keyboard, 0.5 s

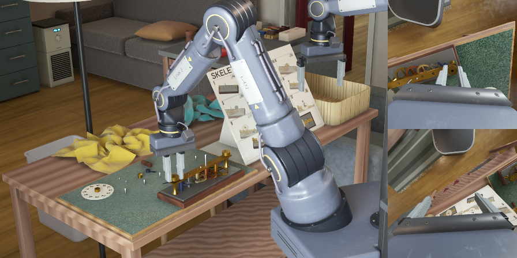R 341 584 1760, 0 100 0, -96 0 -28, 110. L -79 746 1531, 0 100 0, -91 0 -41, 23. Base. Camera 1632, -1 37 93, 100 4 0

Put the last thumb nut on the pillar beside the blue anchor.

L> s1 e58 x23
